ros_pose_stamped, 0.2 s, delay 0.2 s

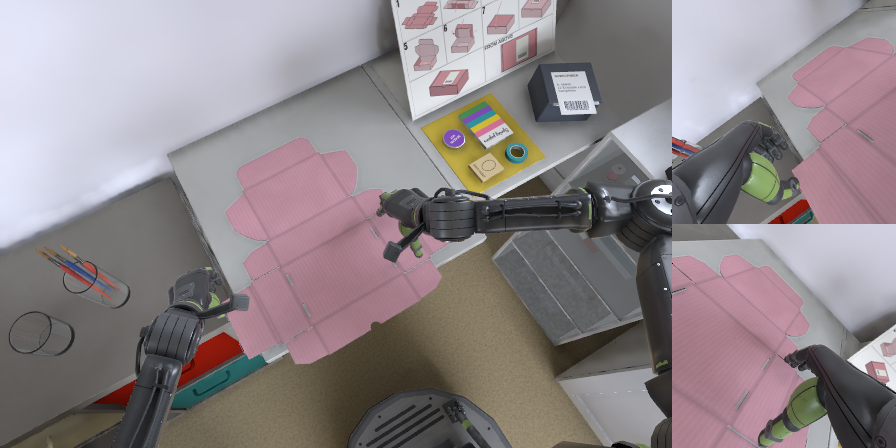R 525 -145 48, -11 -3 -99, 99 9 -12, 96, tips 15 -12 123, 21 106 124, 4 106 125, -13 107 122, -28 104 102. L 580 229 48, -7 -15 -99, -99 13 5, 40, tips 15 -22 124, 21 -82 125, 4 -72 125, -12 -72 122, -27 -74 109. Base. Camera 286 116 903, 34 -17 -92, -49 -87 -2
right_pose: {position: {x: 0.5251, y: -0.1450, z: 0.0479}, orientation: {x: -0.674, y: -0.736, z: 0.051, w: 0.031}}
right_gripper: {position: 0.0960}
right_thumb: {thumb_x: 0.0150, thumb_y: -0.0122, thumb_z: 0.1230}
right_index: {index_x: 0.0210, index_y: 0.1059, index_z: 0.1241}
right_middle: {middle_x: 0.0041, middle_y: 0.1059, middle_z: 0.1252}
right_ring: {ring_x: -0.0125, ring_y: 0.1067, ring_z: 0.1216}
right_little: {little_x: -0.0282, little_y: 0.1044, little_z: 0.1022}
left_pose: {position: {x: 0.5804, y: 0.2285, z: 0.0483}, orientation: {x: 0.661, y: -0.746, z: 0.032, w: 0.074}}
left_gripper: {position: 0.0400}
left_thumb: {thumb_x: 0.0153, thumb_y: -0.0217, thumb_z: 0.1244}
left_index: {index_x: 0.0209, index_y: -0.0817, index_z: 0.1255}
left_middle: {middle_x: 0.0041, middle_y: -0.0717, middle_z: 0.1253}
left_ring: {ring_x: -0.0124, ring_y: -0.0724, ring_z: 0.1217}
left_little: {little_x: -0.0273, little_y: -0.0740, little_z: 0.1090}
base: {forward: 0.0000, left: 0.0000, turn_left: 0.000}

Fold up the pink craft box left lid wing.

right_pose: {position: {x: 0.4891, y: -0.0443, z: 0.0438}, orientation: {x: -0.609, y: -0.793, z: 0.024, w: 0.012}}
right_thumb: {thumb_x: 0.0149, thumb_y: -0.0120, thumb_z: 0.1231}
right_index: {index_x: 0.0211, index_y: 0.1056, index_z: 0.1243}
right_middle: {middle_x: 0.0041, middle_y: 0.1057, middle_z: 0.1251}
right_ring: {ring_x: -0.0126, ring_y: 0.1067, ring_z: 0.1216}
right_little: {little_x: -0.0282, little_y: 0.1043, little_z: 0.1022}
left_pose: {position: {x: 0.6153, y: 0.2214, z: 0.0603}, orientation: {x: 0.745, y: -0.606, z: 0.131, w: 0.247}}
left_gripper: {position: 0.0131}
left_thumb: {thumb_x: 0.0161, thumb_y: -0.0334, thumb_z: 0.1218}
left_index: {index_x: 0.0209, index_y: -0.0684, index_z: 0.1247}
left_middle: {middle_x: 0.0041, middle_y: -0.0671, middle_z: 0.1245}
left_ring: {ring_x: -0.0124, ring_y: -0.0696, ring_z: 0.1218}
left_little: {little_x: -0.0273, little_y: -0.0723, little_z: 0.1090}
base: {forward: 0.0001, left: 0.0000, turn_left: 0.000}
